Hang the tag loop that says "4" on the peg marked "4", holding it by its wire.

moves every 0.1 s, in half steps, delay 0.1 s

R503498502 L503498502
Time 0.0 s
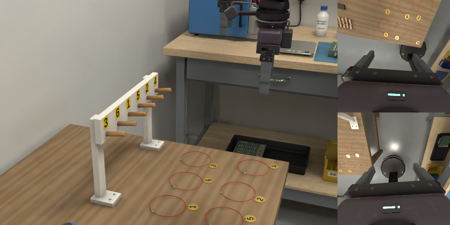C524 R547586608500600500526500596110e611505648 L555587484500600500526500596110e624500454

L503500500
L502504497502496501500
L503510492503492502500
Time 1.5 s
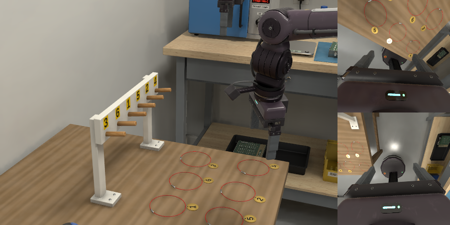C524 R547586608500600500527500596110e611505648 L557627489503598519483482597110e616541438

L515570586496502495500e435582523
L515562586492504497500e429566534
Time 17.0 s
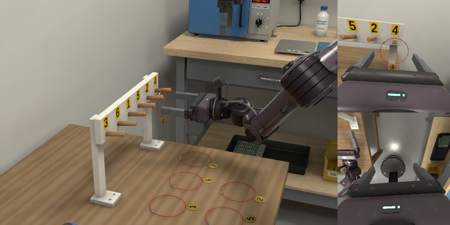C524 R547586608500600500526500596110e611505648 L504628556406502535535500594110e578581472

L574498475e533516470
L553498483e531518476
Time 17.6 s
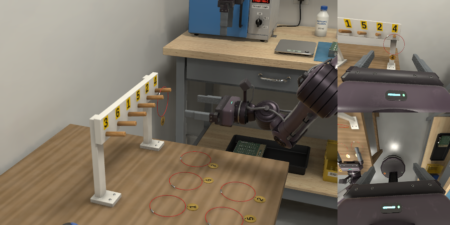C524 R547586608500600500527500596110e610505648 L518628551406502535535500594110e583584467

hold
hold
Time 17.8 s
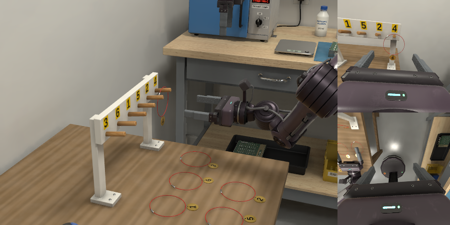C524 R547586608500600500526500596110e610505648 L517628551406502535535500594110e583583467

hold
hold
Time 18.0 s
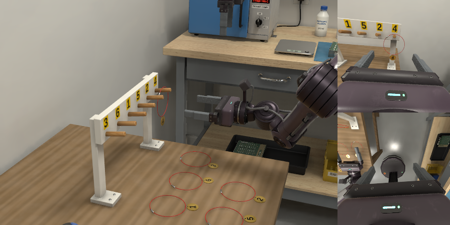C524 R547586608500600500526500596110e610505648 L518628551406502535535500594110e583583467

hold
hold
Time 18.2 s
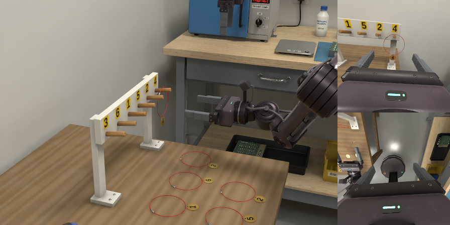C524 R547586608500600500526500596110e610505648 L518628551406502535535500594110e583583467

hold
hold
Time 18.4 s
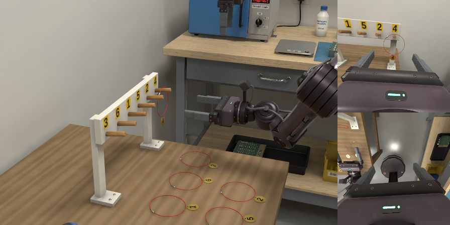C524 R547586608500600500527500596110e610505648 L517628551406502535535500594110e583583467

hold
hold
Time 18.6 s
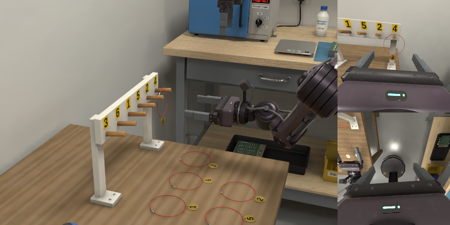C524 R547586608500600500526500596110e610505648 L517628551406502535535500594110e583583467

hold
hold
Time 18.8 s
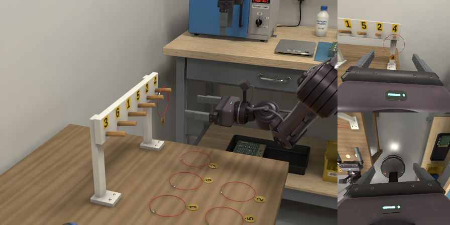C524 R547586608500600500526500596110e610505648 L518628551406502535535500594110e583583467

done
